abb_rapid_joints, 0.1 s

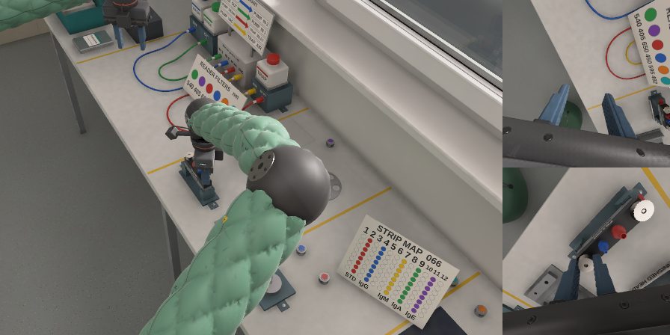R joints 124 3 -129 92 -50 58 115, 754 149 88, 0 0 -100, 77 64 0, 21. L joints 118 56 -106 82 104 -100 -119, 839 510 281, 0 0 -100, 61 -80 0, 50. Torso joints 506. Camera 154 -476 1072, 53 42 -74, 66 -75 4
T_ROB_R: MoveAbsJ [124.5,2.9,-129.4,91.9,-50.4,58.0,115.1], vmax, fine, tool0;
T_ROB_R: g_MoveTo 20.7;
T_ROB_L: MoveAbsJ [118.4,56.3,-106.0,81.5,103.7,-99.7,-118.5], vmax, fine, tool0;
T_ROB_L: g_MoveTo 49.7;
Set_torso [505.8];

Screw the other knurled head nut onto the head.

T_ROB_R: MoveAbsJ [127.7,0.2,-133.9,92.0,-44.3,54.7,139.6], vmax, fine, tool0;
T_ROB_R: g_MoveTo 0.0;
